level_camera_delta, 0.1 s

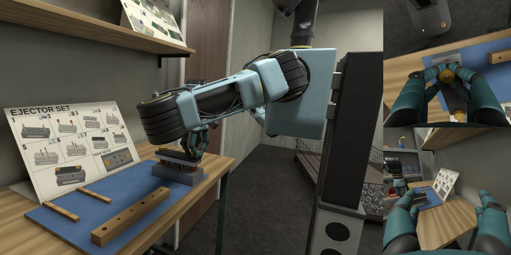R 109 68 1185, -82 7 -56, -56 -2 83, 112, tips 19 -66 131, 19 66 131, -19 66 131, -19 -66 131. L 22 243 741, 0 100 0, -68 0 -73, 3, tips 19 10 132, 19 -9 132, -19 -11 132, -19 12 132. Base. Camera 1226, 1 20 98, 100 -4 0

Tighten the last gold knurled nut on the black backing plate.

R500500500 L500500500500568500497t500492496i500509495m500510495r500489495 B500500500
